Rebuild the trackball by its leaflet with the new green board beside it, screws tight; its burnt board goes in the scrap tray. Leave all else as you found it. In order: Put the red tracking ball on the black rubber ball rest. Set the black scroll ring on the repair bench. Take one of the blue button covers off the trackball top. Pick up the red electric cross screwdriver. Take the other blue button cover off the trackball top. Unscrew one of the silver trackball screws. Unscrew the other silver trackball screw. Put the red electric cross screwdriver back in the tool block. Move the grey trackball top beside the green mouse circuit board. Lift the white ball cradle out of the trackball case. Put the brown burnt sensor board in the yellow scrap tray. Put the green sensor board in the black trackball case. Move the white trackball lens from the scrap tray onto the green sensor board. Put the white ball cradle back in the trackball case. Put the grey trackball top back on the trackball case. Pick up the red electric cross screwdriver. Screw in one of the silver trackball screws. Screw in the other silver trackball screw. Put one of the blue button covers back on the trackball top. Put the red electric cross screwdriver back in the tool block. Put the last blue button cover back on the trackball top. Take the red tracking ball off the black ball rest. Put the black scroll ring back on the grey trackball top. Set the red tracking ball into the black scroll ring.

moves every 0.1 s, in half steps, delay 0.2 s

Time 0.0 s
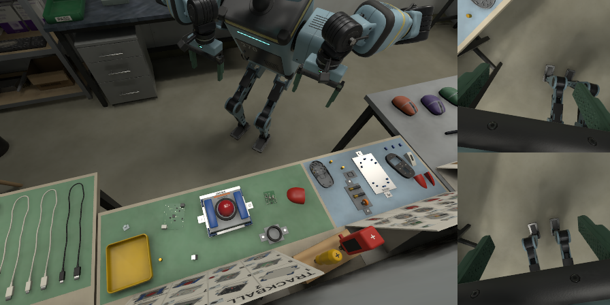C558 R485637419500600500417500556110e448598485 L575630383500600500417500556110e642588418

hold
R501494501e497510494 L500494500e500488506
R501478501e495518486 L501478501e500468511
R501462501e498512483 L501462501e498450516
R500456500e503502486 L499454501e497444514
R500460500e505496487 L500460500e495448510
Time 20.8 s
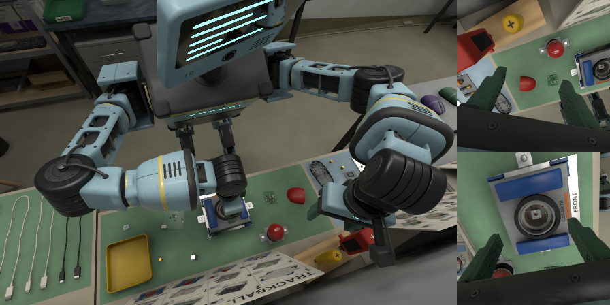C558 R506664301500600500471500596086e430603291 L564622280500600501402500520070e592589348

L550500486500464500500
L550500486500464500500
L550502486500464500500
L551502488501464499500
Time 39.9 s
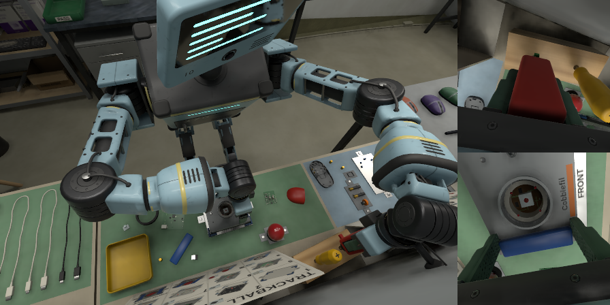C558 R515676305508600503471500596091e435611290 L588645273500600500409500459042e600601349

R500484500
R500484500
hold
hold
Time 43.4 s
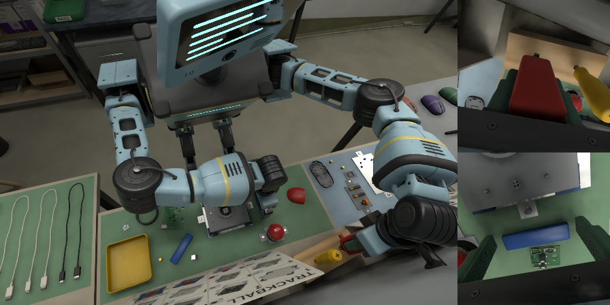C558 R532678311499600500471500596104e458610296 L588645273500600500409500459042e599601349

R483410497502500496500e467456500 L499450499
R476428495503500489500 L499434499
R480452494506500478500 L499426499
R487474495509500469500 L500430500
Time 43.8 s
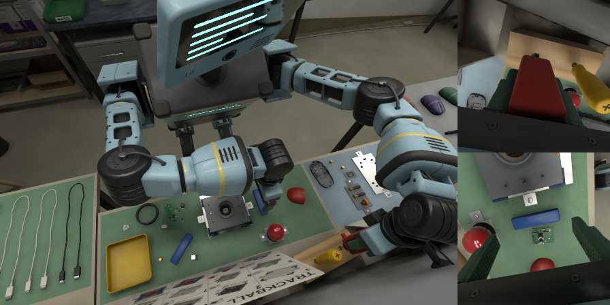C558 R530659310501600500471500596086e452600296 L588638273500600500409500459042e597597348

R492484497511500465500 L500446500
R490484498511500465500 L496464501
R489484497511500465500 L477480511
R487486495511500465500 L454488521500502500500
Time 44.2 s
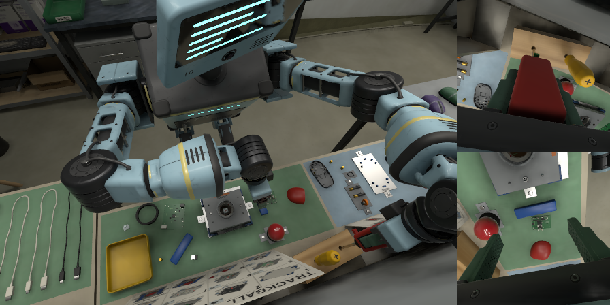C558 R527653309524597506471501596086e436604291 L588626273500600500409500459042e592592347

R485486495511500465500 L430492533500504500500e515484522
R482486495511498465500 L415496541501506501500e512482522
R482486495511498465500 L409500544501506501500e507482516
R480486494511500465500 L407502544501504501500
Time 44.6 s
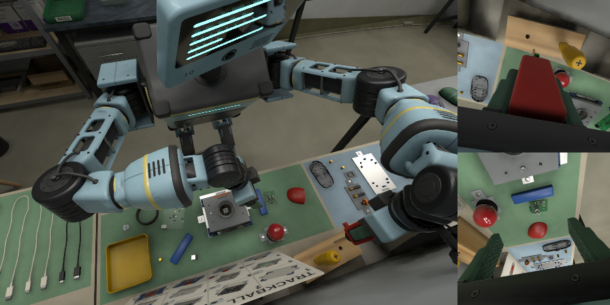C558 R524650308548587514471501596086e420612289 L576624278500600500408500461042e595589351

R480488494511500465500 L407504544501504501500
R478488494511500465500 L405506542501506501500
R479486495511500465500e434546518 L405508542503506500500
R479486495512500466500e437546521 L407510544503504500500
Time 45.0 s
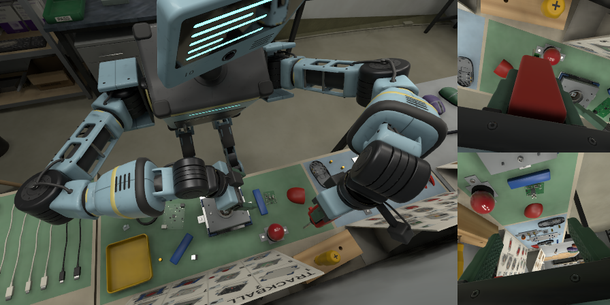C558 R520647307569570520471501596086e405623291 L557625287500600500407500464042e595587352

R478486494511498465500e445550524 L407510544501504501500
R478486494511498465500 L408510542501506501500
R476484492511500465500 L410508541501506501500e466484488
R479486492511500468500 L417508540
